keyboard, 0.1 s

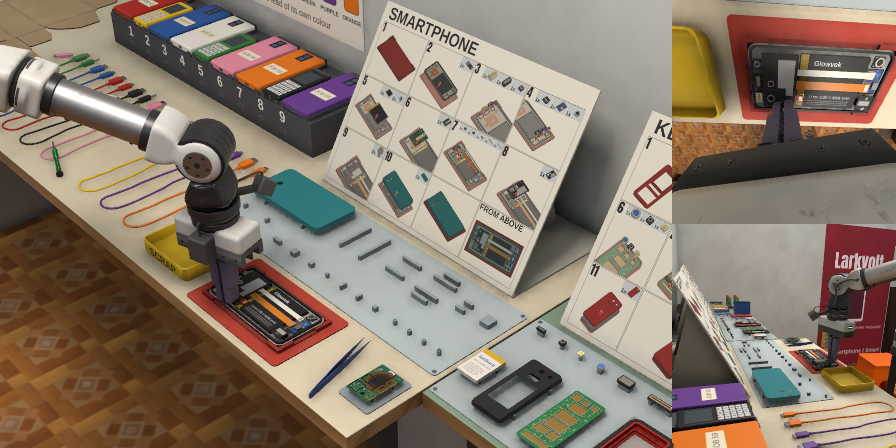R -192 925 1219, 2 100 1, 82 -1 -57, 4. Camera 949, -3 56 83, 100 5 0

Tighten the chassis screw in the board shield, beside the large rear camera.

> z5
